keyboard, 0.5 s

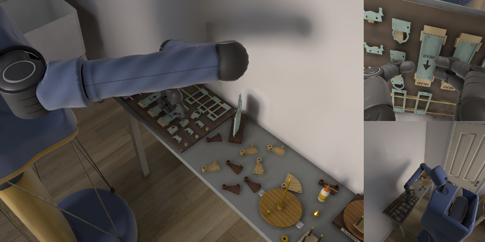R -101 1198 1102, 2 100 0, -74 1 67, 39, tips 0 -32 159, 15 30 160, -15 30 161. Base. Camera 2033, -4 75 66, 100 5 0

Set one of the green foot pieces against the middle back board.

> d52 r12 s25 k1 q36 x16 thumb 0 -1 -1 index 0 1 -1 middle 0 -1 0
